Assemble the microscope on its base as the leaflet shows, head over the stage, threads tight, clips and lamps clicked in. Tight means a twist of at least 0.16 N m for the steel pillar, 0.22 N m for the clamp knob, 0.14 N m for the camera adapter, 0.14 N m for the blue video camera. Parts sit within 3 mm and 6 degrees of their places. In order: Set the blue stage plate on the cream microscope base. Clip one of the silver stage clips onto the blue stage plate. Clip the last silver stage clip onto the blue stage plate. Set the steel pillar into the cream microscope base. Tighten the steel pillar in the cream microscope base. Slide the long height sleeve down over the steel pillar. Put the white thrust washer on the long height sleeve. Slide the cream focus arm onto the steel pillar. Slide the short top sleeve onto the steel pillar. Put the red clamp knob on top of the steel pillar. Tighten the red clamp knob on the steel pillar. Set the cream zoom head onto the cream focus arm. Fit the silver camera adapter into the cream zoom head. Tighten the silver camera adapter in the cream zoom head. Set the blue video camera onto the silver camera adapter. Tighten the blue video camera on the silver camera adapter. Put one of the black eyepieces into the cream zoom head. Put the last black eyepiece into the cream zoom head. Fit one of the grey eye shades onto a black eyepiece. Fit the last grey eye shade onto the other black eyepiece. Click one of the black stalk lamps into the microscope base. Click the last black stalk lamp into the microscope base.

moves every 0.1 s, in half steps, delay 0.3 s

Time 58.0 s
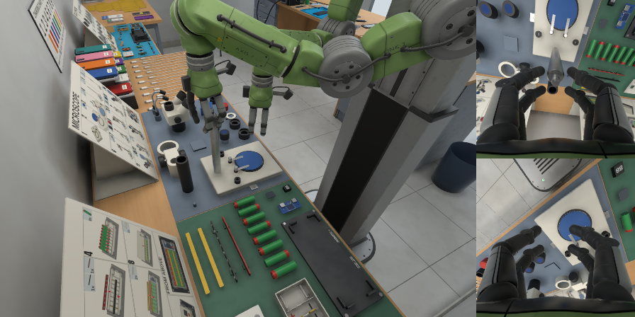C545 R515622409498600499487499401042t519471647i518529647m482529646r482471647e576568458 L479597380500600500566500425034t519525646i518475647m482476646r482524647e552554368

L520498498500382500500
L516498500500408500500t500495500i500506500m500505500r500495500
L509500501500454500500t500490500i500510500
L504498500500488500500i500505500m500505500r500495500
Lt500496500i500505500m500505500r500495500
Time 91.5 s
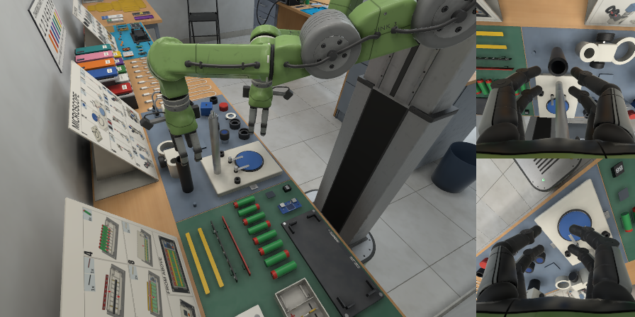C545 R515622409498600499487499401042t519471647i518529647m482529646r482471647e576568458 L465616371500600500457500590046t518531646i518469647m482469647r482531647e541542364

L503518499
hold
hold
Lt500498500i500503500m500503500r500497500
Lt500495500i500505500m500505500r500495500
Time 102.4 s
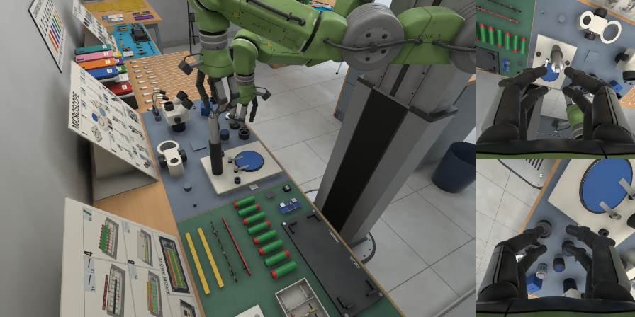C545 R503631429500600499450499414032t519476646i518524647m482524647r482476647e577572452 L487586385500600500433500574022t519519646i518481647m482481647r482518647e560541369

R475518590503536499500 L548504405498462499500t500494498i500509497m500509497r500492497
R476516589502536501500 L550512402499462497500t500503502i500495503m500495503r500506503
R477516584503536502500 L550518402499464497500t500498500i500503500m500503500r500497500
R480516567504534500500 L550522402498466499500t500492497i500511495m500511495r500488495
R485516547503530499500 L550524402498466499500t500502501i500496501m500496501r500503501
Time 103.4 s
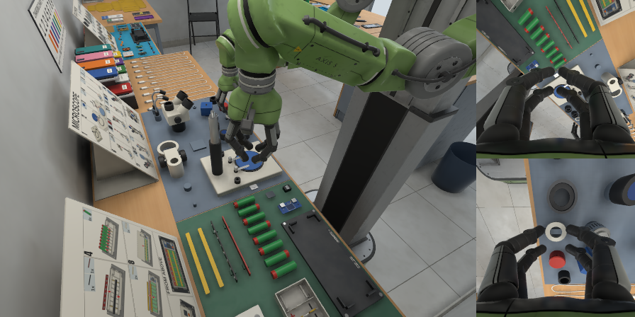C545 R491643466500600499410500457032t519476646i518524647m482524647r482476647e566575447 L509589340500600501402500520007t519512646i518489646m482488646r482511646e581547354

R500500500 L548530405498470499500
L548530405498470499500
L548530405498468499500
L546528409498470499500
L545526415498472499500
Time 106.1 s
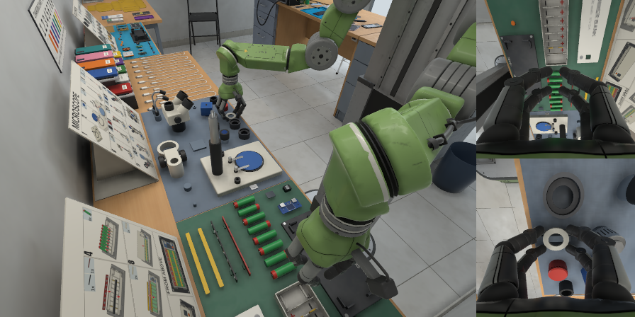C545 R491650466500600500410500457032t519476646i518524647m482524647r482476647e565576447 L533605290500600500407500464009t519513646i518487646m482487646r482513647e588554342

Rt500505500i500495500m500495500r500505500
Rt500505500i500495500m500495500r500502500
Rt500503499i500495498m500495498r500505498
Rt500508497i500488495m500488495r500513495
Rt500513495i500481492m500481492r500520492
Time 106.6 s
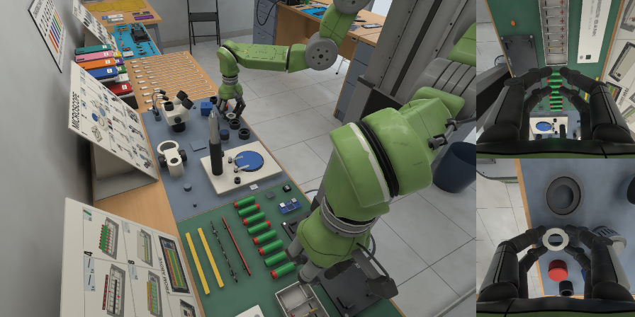C545 R491651466500600500410500457026t519479647i518521647m482521647r482478647e565576447 L533605290500600500407500464009t519513646i518487646m482487646r482513647e588554342

Rt500513495i500481493m500481493r500520493
hold
Rm500483494
hold
hold
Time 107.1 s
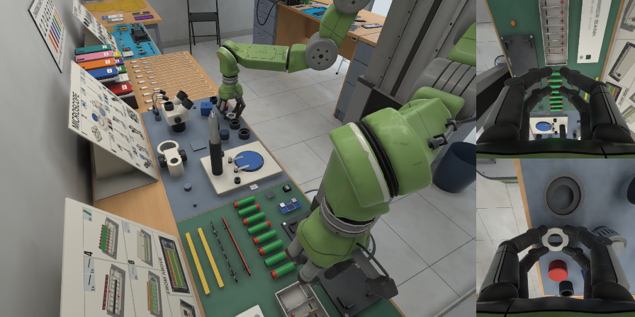C545 R491651466500600500410500457022t519481646i518519646m482518645r482481646e565576447 L533605290500600500407500464009t519513646i518487646m482487646r482513647e588554342

hold
hold
R499500502
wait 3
R503480499
R503460499500498500500
R502438497500496500500
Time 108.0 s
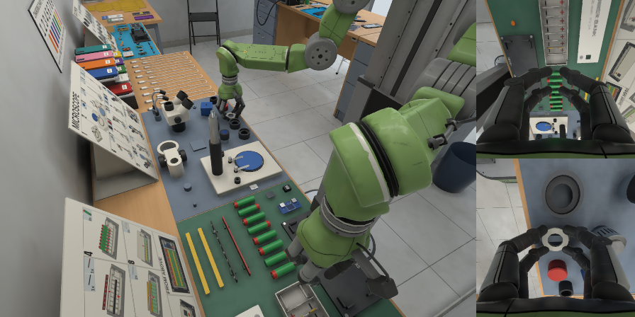C545 R491651466500600500410500457022t519481646i518519646m482518646r482481646e564576447 L533605290500600500407500464009t519513646i518487646m482487646r482513647e588554342

R501424491500492500500
R499412478500488500500
R499406464501486498500
R493410449499482497500
R489418437498480499500
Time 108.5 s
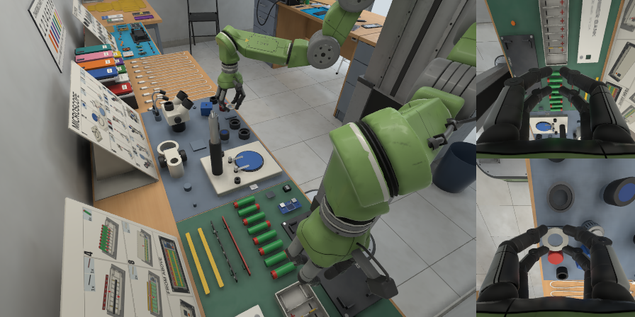C545 R491636465499600500412499453022t519481646i518519646m482518646r482481646e566575447 L533605290500600500407500464009t519513646i518487646m482487646r482513647e588554342

R485426428498480499500
R483430424498480499500
R481434420498478499500
R481438416498478499500
R482438414498480499500
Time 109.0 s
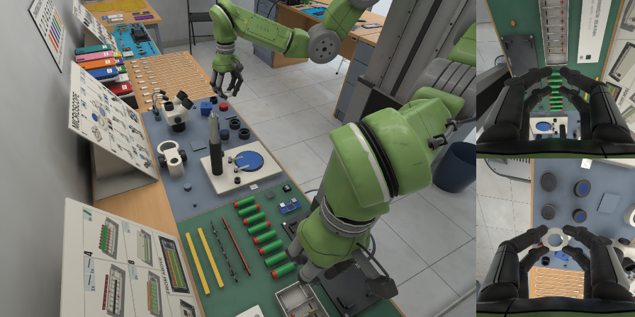C545 R488614449499600500420500439022t519481646i518519646m482518646r482481646e564571447 L533605290500600500407500464009t519513646i518487646m482487646r482513647e588554342

R482440414498480499500t499512495i501482493m501484494r501518493
R482442414498480499500
R485442413498480499500i501482493m501484494r501518493
R488444413498480499500i501482493m501484494r501518493
R491446410499478502500i501482493m501484494r501518493
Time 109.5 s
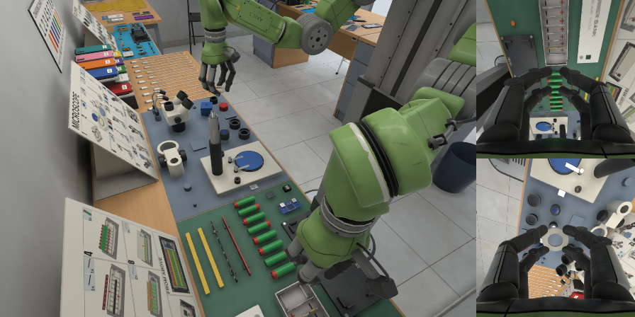C545 R483598427500600500433500425022t519481646i518519646m482518646r482481646e554564445 L533605290500600500407500464009t519513646i518487646m482487646r482513647e588554342

R497448409499478502500i501482493m501484494r501518493
R502452408497478501500i501482493m501484494r501518493
R507462408497478501500i501482493m501484494r501518493
R512474411497478501500i502482493m502484494r502518493
R515496429498480499500t498512495i502482493m502484494r502518493
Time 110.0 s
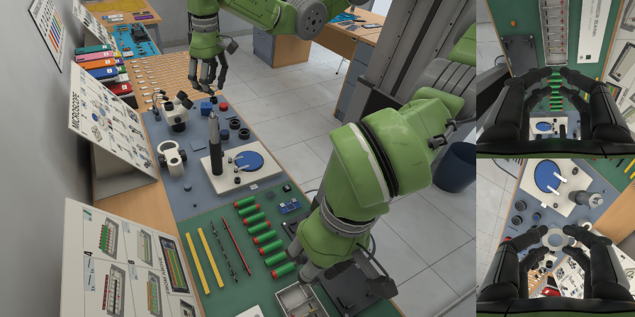C545 R480584403500600501449501414022t519481646i518519646m482518646r482481646e544551438 L533605290500600500407500464009t519513646i518487646m482487646r482513647e588554342

R514518450498482499500i502482493m502484494r502518493
R510530476497488501500i502482493m502484494r502518493
R506528494i502482493m502483494r502518493
R503520502i502482493m502483494r502518493
Ri502482493m502483494r502518493
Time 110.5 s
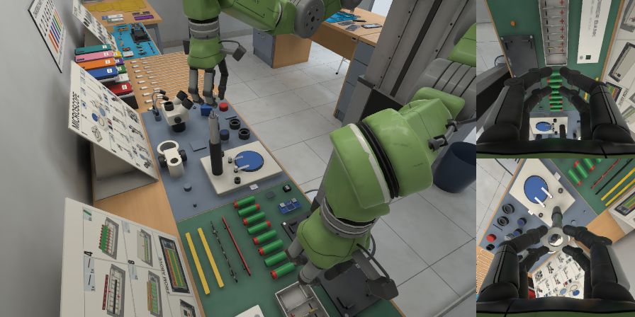C545 R483583384501600501466501406022t519481646i518519646m482518646r482481646e539546429 L533605290500600500407500464009t519513646i518487646m482487646r482513647e589554342

R501502503i502482493m502483494r502518493
Ri502482493m502483493r502518493
Ri502482493m502483493r502518493
Ri502482493m502483493r502518493
Ri502482493m502483494r502518493
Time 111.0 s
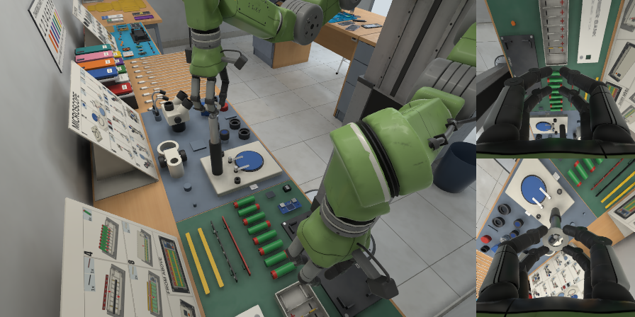C545 R483587383500600500466500406022t519481646i518519646m482519646r482481646e540551429 L533605290500600500407500464009t519513646i518487646m482487646r482513647e589554342

Ri502482493m502483494r502518493
Ri502482493m502483494r502518493e507460504
Ri502482493m502483493r502518493e507460504
Ri502482493m502483493r502518493
Ri502482493m502483493r502518493
R501504503i502482493m502483494r502518493
R501516503i502482493m502483494r502518493
R501526503i502482493m502483494r502518493
R501528503i502482493m502483493r502518493e502510501
R501524503i502482493m502483493r502518493e503504502
R502518501i502482493m502483493r502518493e503502502
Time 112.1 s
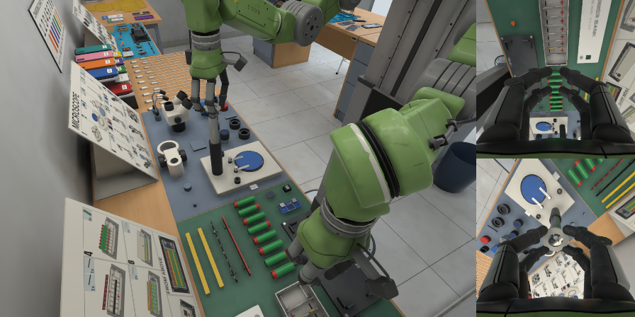C545 R483588384500600500466500406022t519481646i518519646m482519646r482481646e540552429 L533605290500600500407500464009t519513646i518487646m482487646r482513647e589554342

R503514502i502482493m502483493r502518493e502504501
R503512502i502482493m502483494r502518493e500506500
R503508502i502482493m502483494r502518493e498506499
R501504503i502482493m502483493r502518493
Ri502482493m502483493r502518493
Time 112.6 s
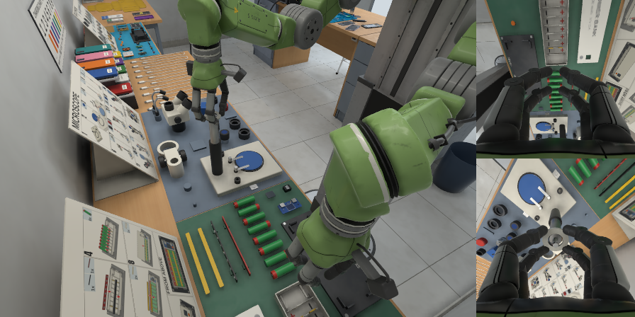C545 R483594383500600500466500406022t519481646i518519646m482519646r482481646e541554430 L533605290500600500407500464009t519513646i518487646m482487646r482513647e589554342

Ri502482493m502483493r502518493
Ri502482493m502483493r502518493
R502498501i502482493m502483493r502518493
R502500501i502482493m502483493r502518493
R502518501i502482493m502483493r502518493
R501536503i502482493m502483493r502518493
R501550503i502482493m502483493r502518493
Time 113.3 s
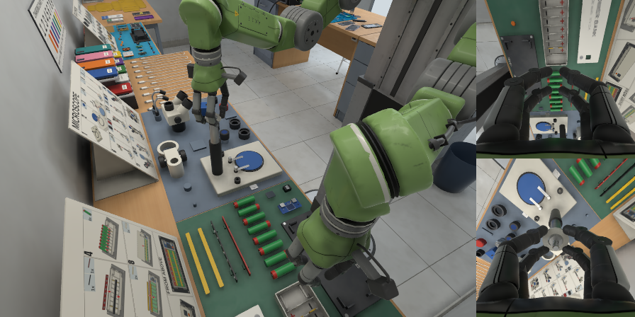C545 R483596384500600500466500406022t519481646i518519646m482519646r482481646e541555430 L533605290500600500407500464009t519513646i518487646m482487646r482513647e589554342

R502554501i502482493m502483493r502518493
R502550501i502482493m502483494r502518493
R502544504i502482493m502483494r502518493
R502530504i502482493m502483493r502518493
R503518502i502482493m502483493r502518493
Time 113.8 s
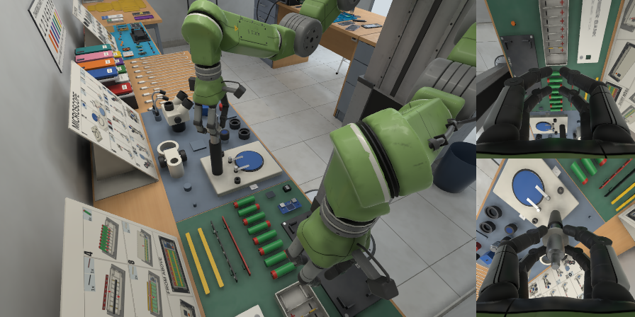C545 R483606383500600500466500406022t519481646i518519646m482519646r482481646e541560430 L533605290500600500407500464009t519513646i518487646m482487646r482513647e589554342

R502508501i502482493m502483493r502518493
Ri502482493m502483493r502518493
Ri502482493m502483493r502518493
Ri502482493m502483493r502518493
Rt499509496i501486495m501487495r501514495
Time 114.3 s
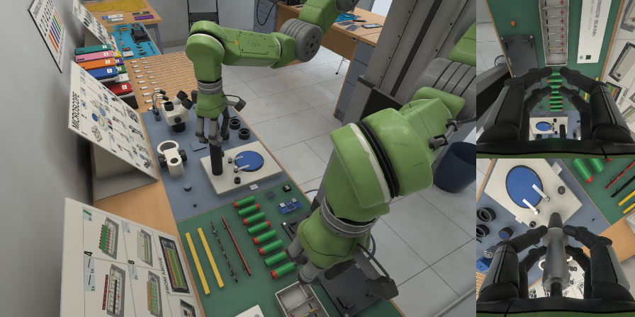C545 R483613383500600500466500406022t519481646i518519646m482519646r482481646e542563431 L533605290500600500407500464009t519513646i518487646m482487646r482513647e589554342

Rt500503499i500495499m500495499r500505499
Rt500499500i500501500m500501500r500499500
Rt500499500i500501500m500501500r500499500
Rt500499500i500501500m500501500r500499500
Rt500498500i500502500m500502500r500498500
Rt500494500i500506500m500506500r500494500
Rt500491500i500509500m500510500r500491500
Rt500494500i500507500m500508500r500493500
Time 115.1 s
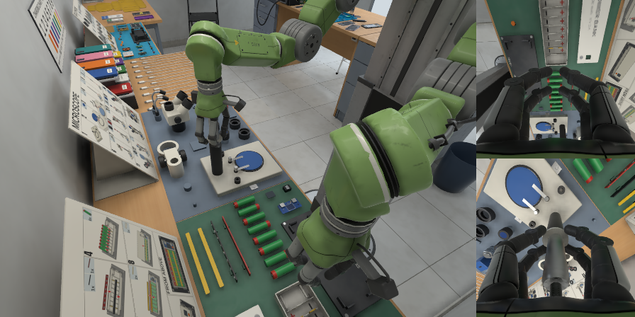C545 R483613383500600500466500406027t519479646i518521646m482521646r482479646e542563431 L533605290500600500407500464009t519513646i518487646m482487646r482513647e589554342

Rm500504500
R501496503i500501500r500499500
R501476503
R502454501
R503430502
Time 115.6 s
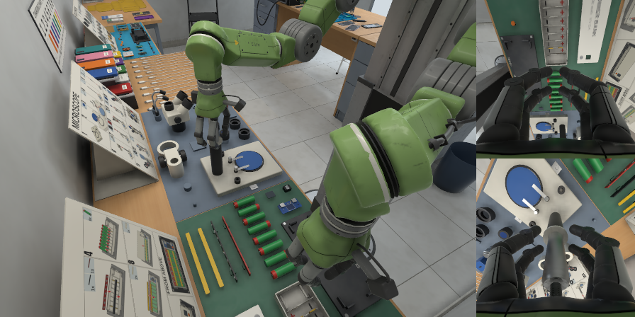C545 R483613383500600500466500406044t519470646i518530646m482530646r482470646e542563431 L533605290500600500407500464009t519513646i518487646m482487646r482513647e589554342

R502414501t500496500i500503500m500503500r500497500 L502498501
R502408501t500493500i500507500m500507500r500493500
R499412502503494499500
R492428505503472499500
R481448507501446498500
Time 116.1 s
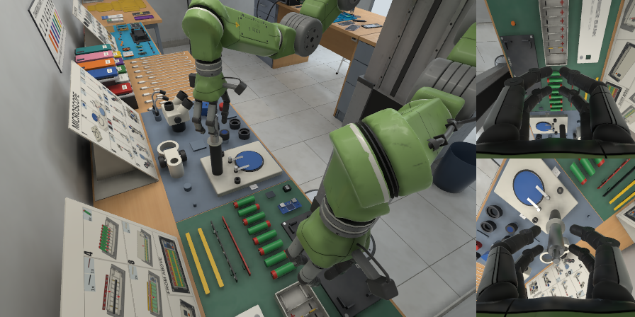C545 R483599384500600499466499406045t519469646i518530646m482531646r482470646e541558430 L533605290500600500407500464009t519513646i518487646m482487646r482513647e589554342

R466472514500422500500
R449488518500408500500
R440504522500400500500
R435518522500398500500
R434532523499398502500
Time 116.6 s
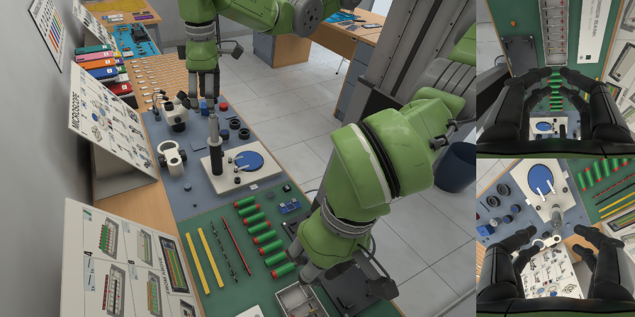C545 R479583385500600500502500400057t519463646i518537646m482537646r482463646e537545428 L533605290500600500407500464009t519513646i518487646m482487646r482513647e588554342

R434542523499400502500
R436556524499400502500
R437568523499402502500e462488498 Le498502499
R444582520498408503500e463496499
R452590518498418503500e466508498
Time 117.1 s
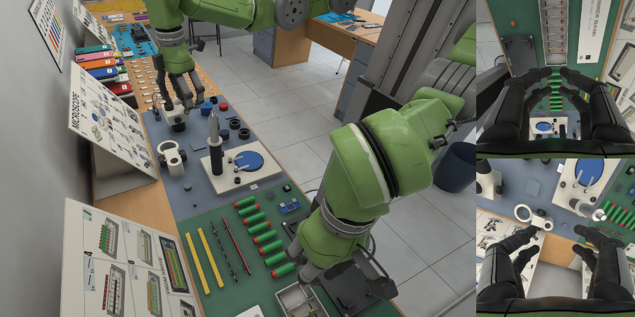C545 R461589390501600500581499441057t519463646i518537646m482537646r482463646e527541427 L533605290500600500407500464009t519513646i518487646m482487646r482513647e589554342

R463598515498430503500
R470596510498440503500
R484596507500452504500
R492586505500466504500
R499566502498482503500
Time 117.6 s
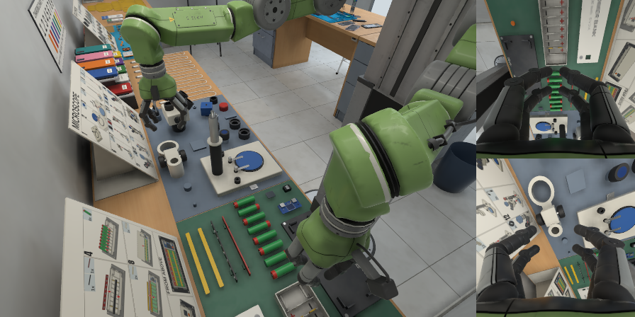C545 R447611395502600500599498517057t519463646i518537646m482537646r482463646e516541426 L533605290500600500407500464009t519513646i518487646m482487646r482513647e588555342

R502542501498492503500
R504522500
R503508499
R502502501
hold
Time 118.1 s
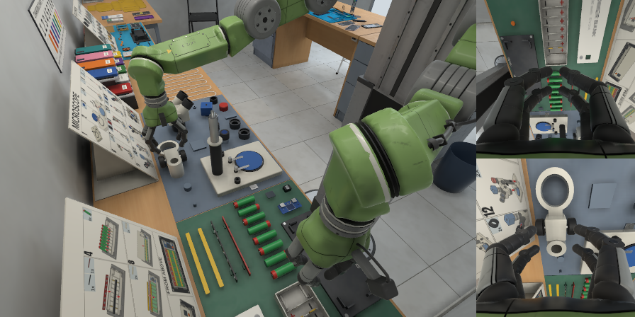C545 R444631396501600500590499543057t519463646i518537646m482537646r482463646e512546425 L533605290500600500407500464009t519513646i518487646m482487646r482513647e589555342

hold
hold
R504516500
R504530500
R504534500
R502530501
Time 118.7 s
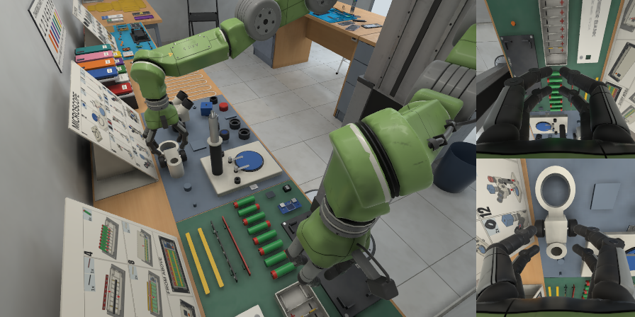C545 R444632396500600500590500543057t519463646i518537646m482537646r482463646e512547425 L533605290500600500407500464009t519513646i518487646m482487646r482513647e588555342

R502518501
hold
hold
Rt500502500i500497500m500497500r500503500
Rt500504500i500495500m500495500r500505500
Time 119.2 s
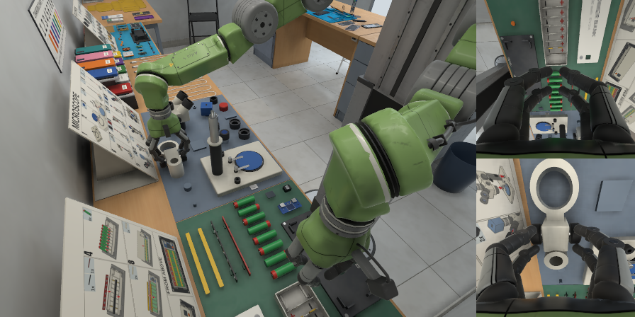C545 R444640396500600500590500543058t519463646i518537646m482537646r482463646e510548424 L533605290500600500407500464009t519513646i518487646m482487646r482513647e588555342

Rt500504500
Rt500504500i500495500m500495500r500505500
Rt500504500i500495500m500495500r500505500
Rt500504500i500495500m500495500r500505500
Rt500504500i500495500m500495500r500505500
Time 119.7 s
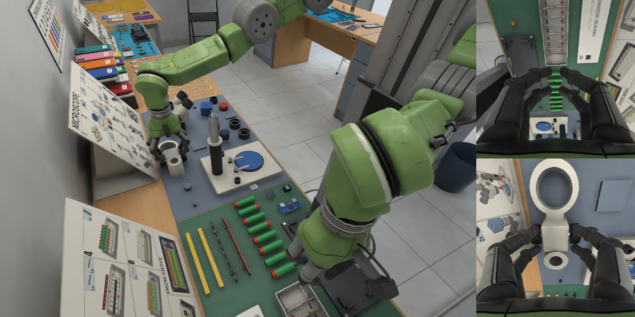C545 R444640396500600500590500543051t519467646i518534646m482534646r482467646e510548424 L533605290500600500407500464009t519513646i518487646m482487646r482513647e588555342

Rt500504500i500495500m500495500r500501500
Ri500494499m500493499r500507499
Rt500514496i500478493m500478493r500523493
Rt500525491i500465485m500465485r500537484
Rt500528489i500461482m500461482r500540481
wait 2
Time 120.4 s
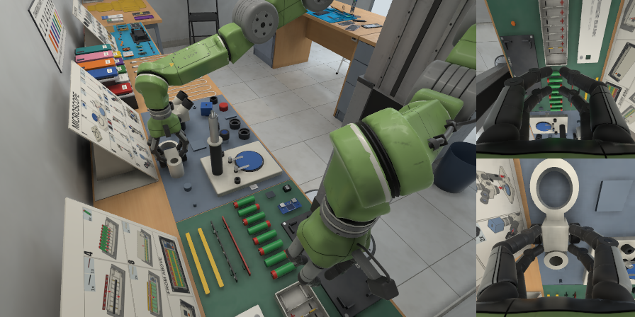C545 R444640396500600500590500543039t519473646i518527646m482527646r482473646e510548424 L533605290500600500407500464009t519513646i518487646m482487646r482513647e588555342

R502480501
R502458501500502500500
R500432496500506500500
R505414489500512500500
R508398475500518500500
R511392460500522500500e503460483 Le497502498
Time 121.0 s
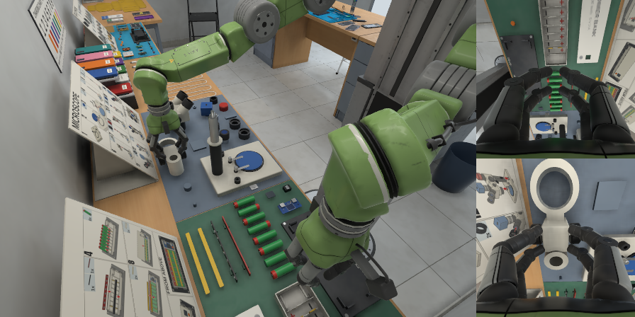C545 R444635396500600500591500542037t519473646i518527646m482527646r482473646e512548425 L533605290500600500407500464009t519513646i518487646m482487646r482513647e588555342

R512394446500526500500e497472486 Le497492498
R512398437500528500500
R513406428500530500500
R513408421500534500500
R517416419501536498500
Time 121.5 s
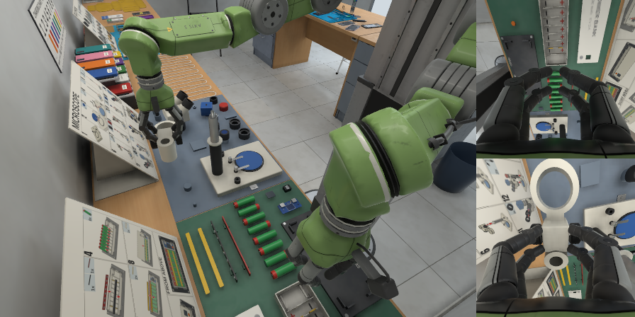C545 R447610386500600500597500524037t519473646i518527646m482527646r482473646e515542423 L533605290500600500407500464009t519513646i518487646m482487646r482513647e589554342

R520422416500538500500
R524432419500538500500
R526440422498538499500
R531448425498538499500
R537456431500540500500
